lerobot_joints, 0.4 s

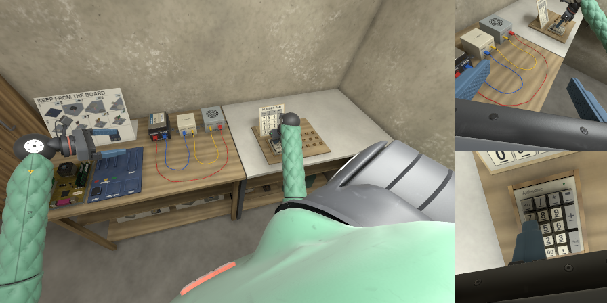R joints 0 10 41 106 13 -95 165, 538 -685 66, 28 -11 -95, -38 -93 0, 0. L joints 29 21 -25 105 -94 77 -49, 732 2 336, -1 -91 -42, -100 2 -1, 110. Torso joints 945. Base. Camera 124 -47 839, 51 -38 -77, -59 -81 0
{"right_j1.pos": 0.5, "right_j2.pos": 10.3, "right_j3.pos": 40.9, "right_j4.pos": 106.0, "right_j5.pos": 13.3, "right_j6.pos": -95.4, "right_j7.pos": 165.3, "right_grip.pos": 0, "left_j1.pos": 28.6, "left_j2.pos": 21.3, "left_j3.pos": -25.4, "left_j4.pos": 105.5, "left_j5.pos": -94.0, "left_j6.pos": 77.0, "left_j7.pos": -48.7, "left_grip.pos": 100, "t1.pos": 945.0, "forward.pos": 0.0, "left.pos": 0.0, "turn_left.pos": 0.0}

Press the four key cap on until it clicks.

{"right_j1.pos": 1.0, "right_j2.pos": 9.5, "right_j3.pos": 41.6, "right_j4.pos": 105.5, "right_j5.pos": 12.4, "right_j6.pos": -95.1, "right_j7.pos": 164.2, "right_grip.pos": 0, "left_j1.pos": 28.6, "left_j2.pos": 21.3, "left_j3.pos": -25.5, "left_j4.pos": 105.5, "left_j5.pos": -94.0, "left_j6.pos": 77.1, "left_j7.pos": -48.6, "left_grip.pos": 100, "t1.pos": 944.6, "forward.pos": 0.0, "left.pos": 0.0, "turn_left.pos": 0.0}
